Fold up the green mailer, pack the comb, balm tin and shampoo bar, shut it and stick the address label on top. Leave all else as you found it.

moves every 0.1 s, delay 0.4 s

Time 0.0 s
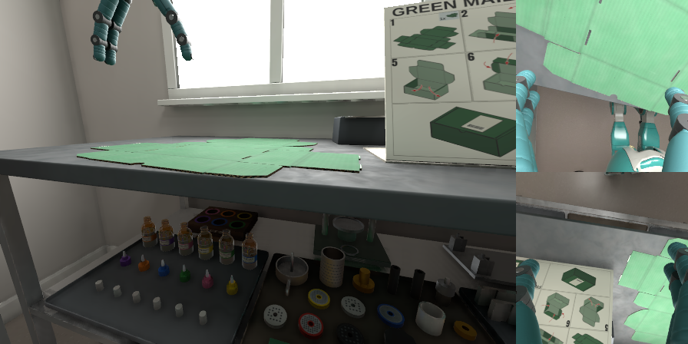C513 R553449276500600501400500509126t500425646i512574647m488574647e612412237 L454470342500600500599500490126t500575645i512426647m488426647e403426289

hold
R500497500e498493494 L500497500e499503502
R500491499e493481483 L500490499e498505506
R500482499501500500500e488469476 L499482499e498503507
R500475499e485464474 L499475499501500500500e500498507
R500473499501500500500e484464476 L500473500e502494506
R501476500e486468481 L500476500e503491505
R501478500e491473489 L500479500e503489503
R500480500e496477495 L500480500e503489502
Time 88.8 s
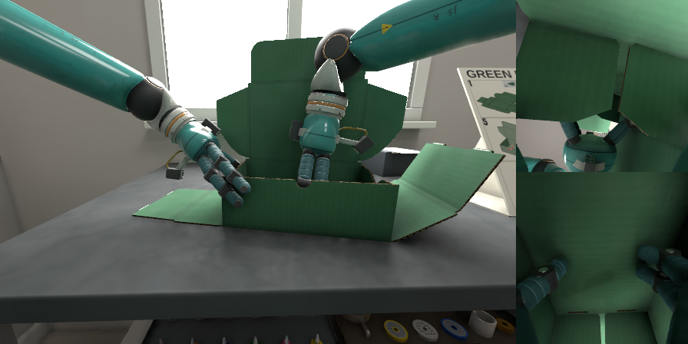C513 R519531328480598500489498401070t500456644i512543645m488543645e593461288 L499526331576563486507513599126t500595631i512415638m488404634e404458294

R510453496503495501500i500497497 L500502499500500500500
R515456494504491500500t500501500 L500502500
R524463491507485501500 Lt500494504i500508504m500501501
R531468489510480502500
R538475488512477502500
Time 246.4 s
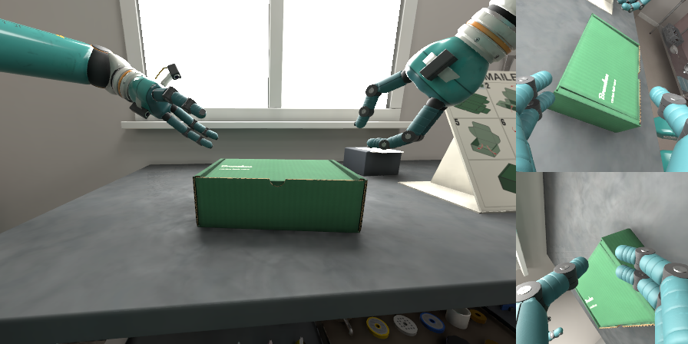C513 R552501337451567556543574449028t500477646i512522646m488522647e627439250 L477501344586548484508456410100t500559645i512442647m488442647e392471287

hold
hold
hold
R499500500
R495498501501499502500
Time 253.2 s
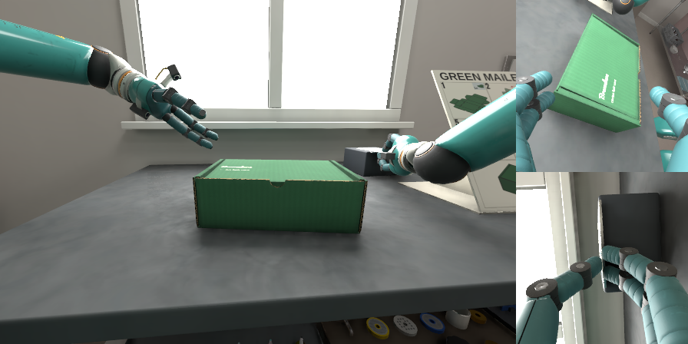C513 R587518385520507598499600493000t500493645i512507647m488507646e604464281 L477501344586548484508456410100t500559645i512442647m488442647e392471287

R492484498503501500500t500502499e496491502
R485484499503502500500t500502499m500490496
R477486500502502500500
R471484499501503500500
R469482497500504501500
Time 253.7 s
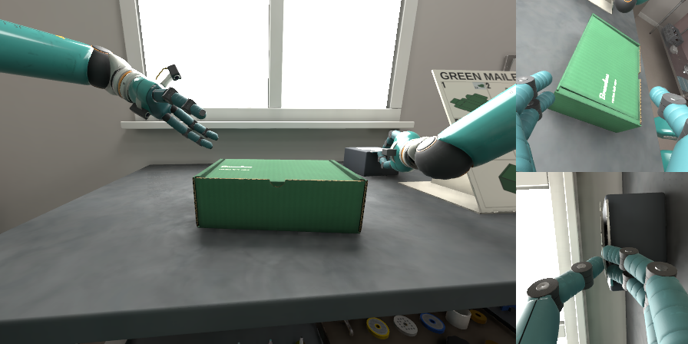C513 R586515384520506598499600494000t500495644i512506647m488516650e605461280 L477501344586548484508456410100t500559645i512442647m488442647e392471286

R470485493497504502500m500490497
R474490491495504502500i500495497m500499500
R476487490494504502500t500503499i500494497e487484504
R476486489494505502500t500504499m500499500e487483503
R478485489495505502500e488484502
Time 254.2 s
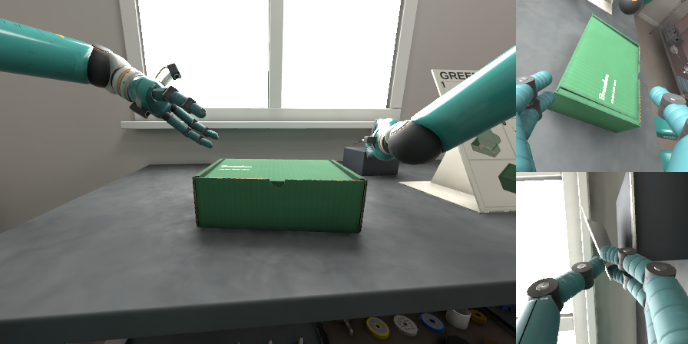C513 R574507383525506596498600494000t500494644i512507647m488510647e598456284 L477501344586548484508456410100t500559645i512442647m488442647e392471287

R487491493497503501500
hold
R500501500499500500500
hold
hold
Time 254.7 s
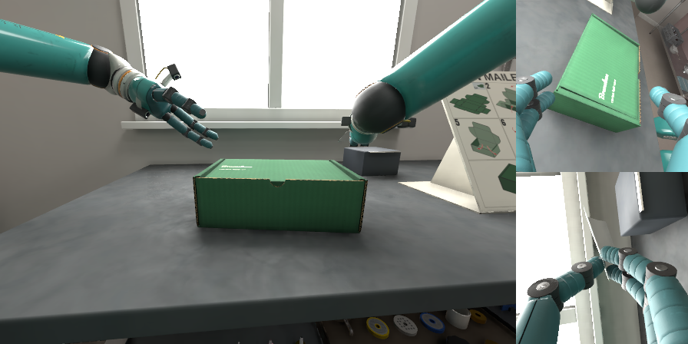C513 R561500377532517593494599484000t500495645i512506646m488511648e592449285 L477501344586548484508456410100t500559645i512442647m488442647e392471287

R491496485500501503500 L504496499493493506500t500496500i500504500m500503500
R482493470499502505500 L508492499486486511500t500488500i500512500m500511500
R479490464499503506500 L510489498484482512500m500511500
R479491464499504506500 L510491499485481511500t500491500i500512498m500511499
R478491465499504506500e492489500 L509492500485480511500t500495500m500510494e500488499
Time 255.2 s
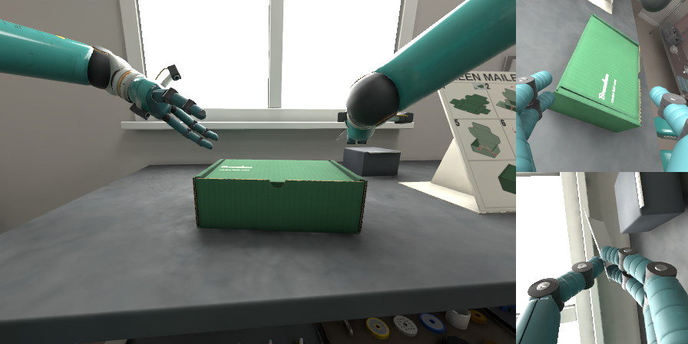C513 R561500376533518593494598483000t500495645i512506646m488511648e593448285 L477502344586549485510455411100t500559646i512442647m488442647e392469286

R478491465499503506500 L509493501485480510500t500496499i500505496m500505498e504475500
R477492465499503505500 L509494501486479509500t500495496i500503496m500504496e505472500
R475493466498503505500 L508492502487478509500t500502500i500503499m500502499e504475499
R472496468498502504500m500496498 L507496502487477508500t500491500i500510497m500510496
R469495471498501503500 L507494503488477507500t500497500i500502500m500501500
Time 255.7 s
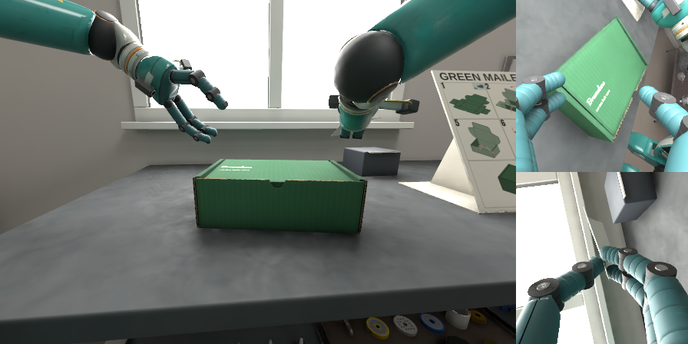C513 R550495356535524591482597482000t500495645i512506646m488511648e590443284 L483497343577564496548439437072t500546646i512457645m488458644e392458286

R467500474e470496508 L507497502489476506500t500487498i500507499m500506500e505491501
R466500476498500501500e462488505 L507495503490475506500t500502496i500495500m500495500e509480500
R464501476497499501500e457482501 L506497503490475505500t500499500i500500499m500501499e512475500
R464501476e454480498 L507496503491475504500t500506497i500495499m500495499e512478500
R464504478498500500500e451482495 L507498502492474503500t500503498i500497500m500497500e512482501
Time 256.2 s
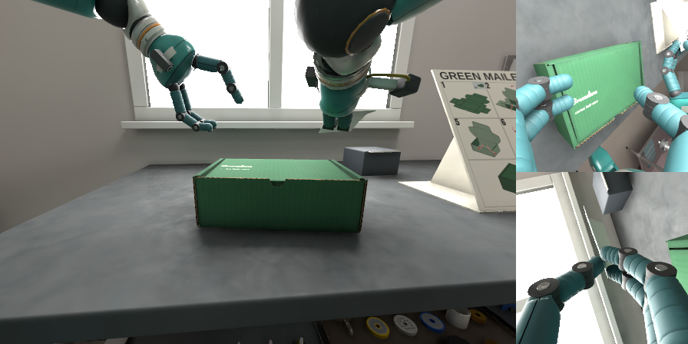C513 R535493339536530588475594479000t500495645i512506646m488511648e579440287 L486494345565575510575438479058t500539644i512465642m488464641e395448286

R463506481497500500500e451484492 L509497503493473502500e514481501
R464510484496501501500e452489490 L514499502494473501500e519481503
R468512488497501501500e455492489 L520501501495475500500i500499500e524481505
R476511492498501500500e466497491 L530505500497482500500
R485508496498501500500e479499494 L539507501498489500500
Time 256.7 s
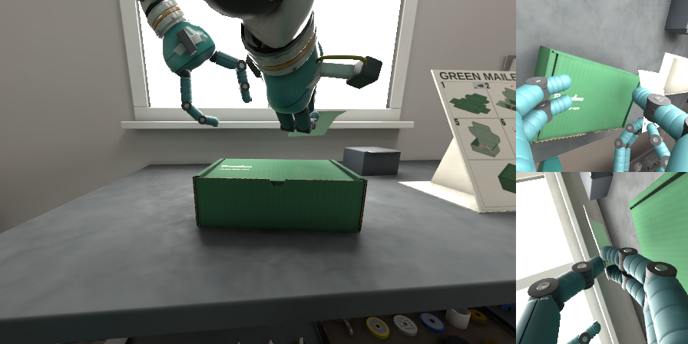C513 R516494326535533588475593475000t500495645i512506646m488511648e553431286 L490493347551583525578444527062t500540640i512461641m488461641e402436287

R494505499e491500497 L544510500499494500500
R498500500 L543508499
L527507499
hold
hold
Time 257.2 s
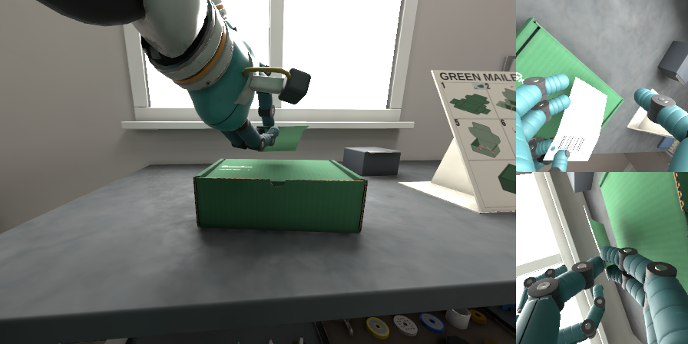C513 R503500321537537585474592471000t500495645i512506646m488511648e537429282 L505495347540585534565447555064t500541640i512460641m488460641e420430292

hold
R500504501500501500500
R500508501500502500500 L501501500
R500510501500503500500 L504509500
R499510500 L506518499
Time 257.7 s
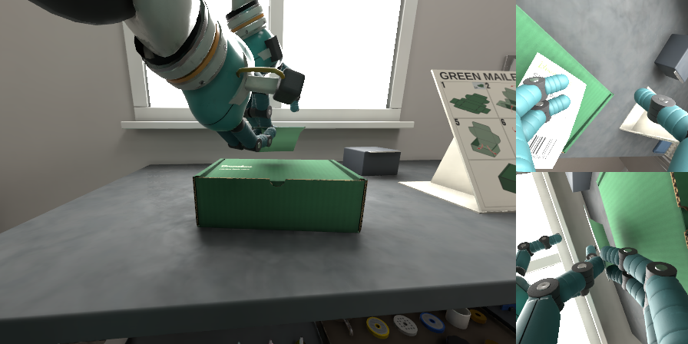C513 R503500320537537585474592471000t500495645i512506646m488511648e537429282 L514497347540585535564447556064t500541640i512460641m488460641e426430294

R499510500500502500500e492506500 L507522499
R500508501500502500500e491503498 L506522499
R499505501e494501498 L503520499
L501517499
L500512499
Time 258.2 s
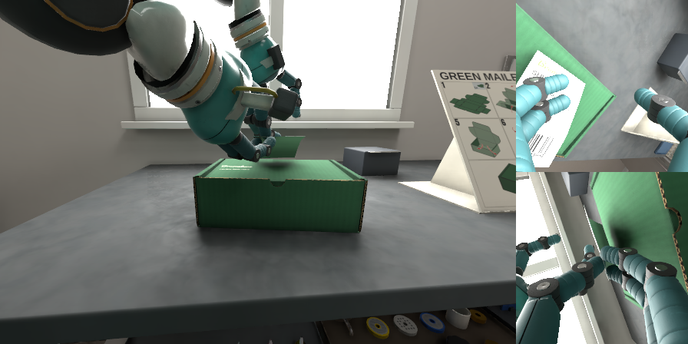C513 R503505321540537584473592472000t500495645i512506646m488511648e534433283 L516502347540585535564447556064t500541640i512460641m488460641e428432296

Rt500503498i500496498m500497499 L500509499
Rt500501500i500499500m500499500
R501500500t500499500i500501500m500501500
Rt500498500i500502500m500502500 L500505501i500497501m500497501
Rt500496500i500503500m500504500 Li500496501
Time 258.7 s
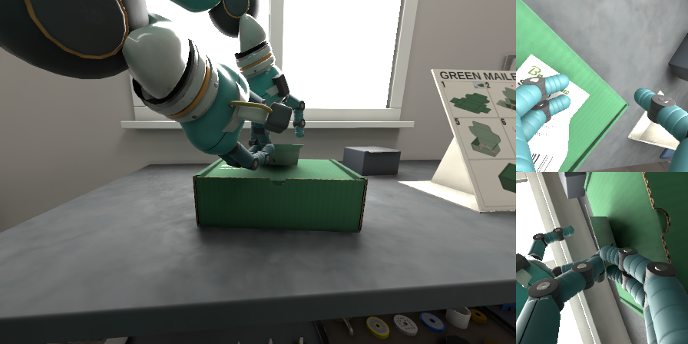C513 R503506321541537583473592472000t500495645i512506646m488511648e533433282 L517510347540585535564447555063t500541640i512461641m488461641e430435297

Rt500495500i500504500m500505500 Lm500496501
R500500501t500487501i500512500m500512499 Li500495501
Rt500487500m500512498 Li500494502m500495501
Rt500490500i500509500m500511498
Rt500495500m500507498 Li500494502m500495501
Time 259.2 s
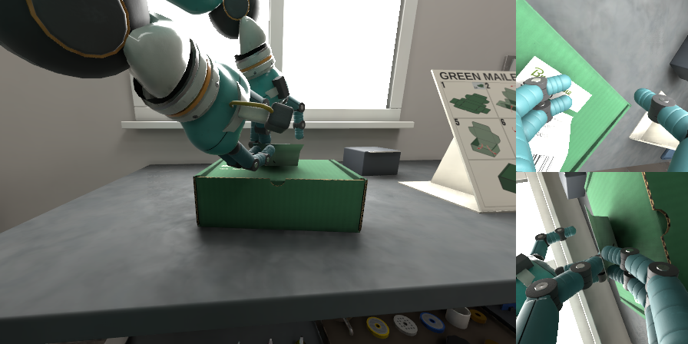C513 R503506321541537583473592472003t500492645i512509646m488514648e533433282 L517511347540585535564447555062t500541640i512463640m488462641e430435298

Li500493501m500495501
Ri500501500 Li500493501
R500499501m500500501
Rm500499501 Li500492501
R500499500m500498501 Lm500495501
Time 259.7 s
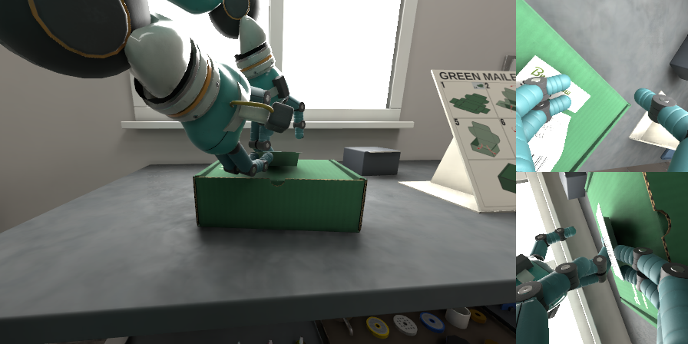C513 R503506321541537583473592472028t500478645i512520646m488526646e533433282 L517510347540585535564447555063t500541640i512462641m488461641e430435298

R500499500m500497500 Li500492502m500495502
Rm500497500
R500499501m500497500 Li500491502m500495502
Rm500497500
Rm500497500 Li500491501
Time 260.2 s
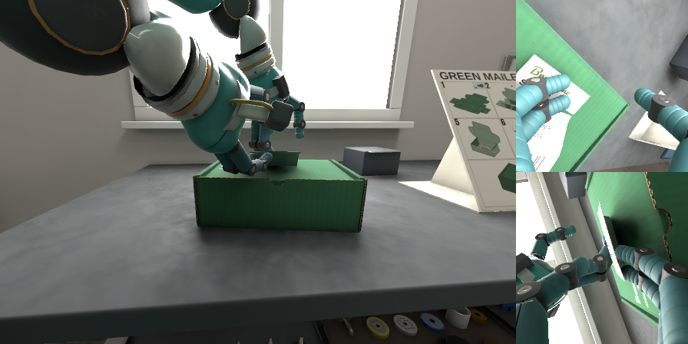C513 R503506321541537583473592472028t500478645i512521647m488526646e533433282 L518510347540585535564447555063t500541640i512461641m488460641e430435298

Lm500495501
hold
hold
Rm500500501 Li500491501
Li500490500
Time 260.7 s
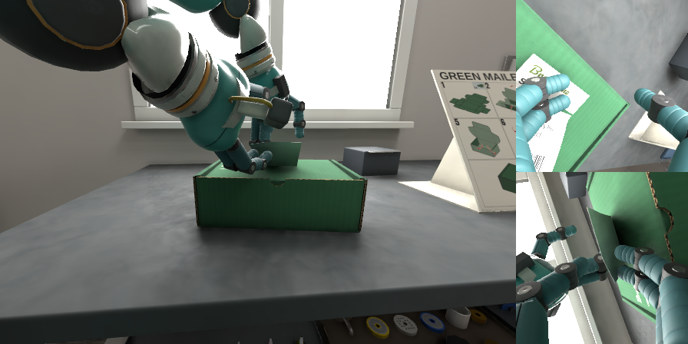C513 R503505321541537583473592472026t500478645i512521647m488522646e533433282 L518510347540585535564447555064t500541640i512461642m488460642e430435298

R501500501
hold
hold
hold
R500500489
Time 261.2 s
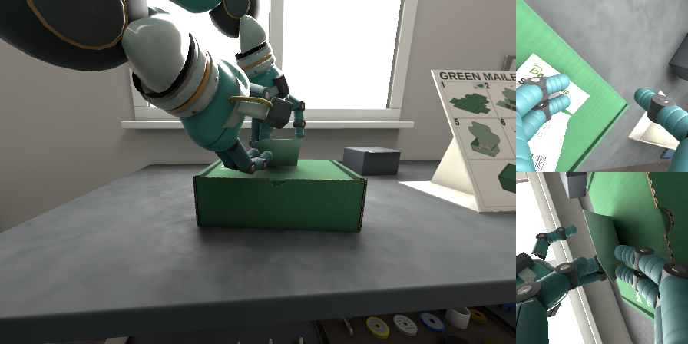C513 R503505321541537583473592472026t500478645i512521647m488521647e533432282 L518510347540585535564447555064t500541640i512461642m488460641e430435298

R501499477499498500500m500500499
R503498474498496501500m500500499
R508496476497496501500m500500499
R513495478495496500500
R517494481493495500500 Li500491501
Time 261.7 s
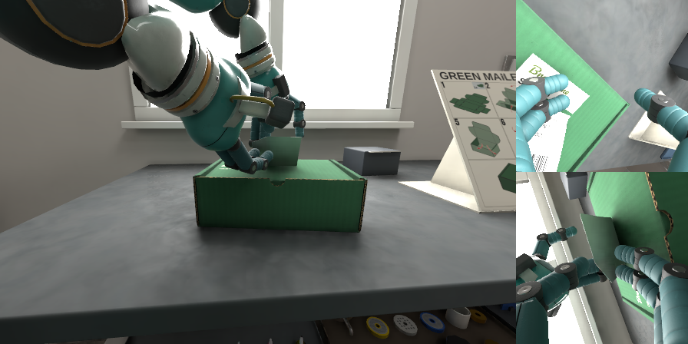C513 R503505318541538583473592472026t500478645i512521647m488522647e533432282 L518510347540585535564447555064t500541640i512460641m488460641e430435298

R519493483493495500500 Lm500496500
R518494484494495500500 L499505499
R511496491496497500500 L498494494
R504499497 L498483486e494485492
L498481477i500497500m500501500e492480489
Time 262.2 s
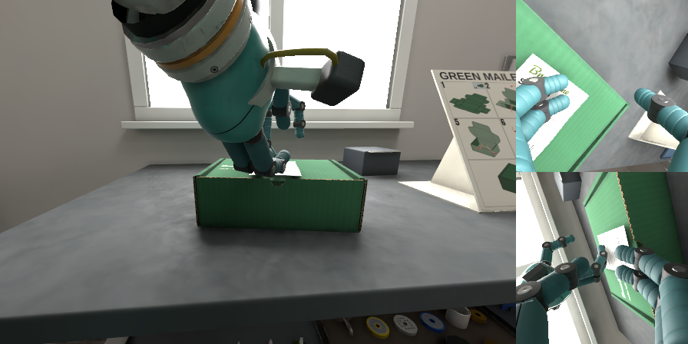C513 R509502305533545583475589461026t500478645i512521647m488521646e542425281 L518510347540585535564447555064t500541640i512460641m488460641e430435298

L498490469i500505499m500503500
L498506471i500507499
L499517478i500507500
L499518487i500504500
L500513494m500501500
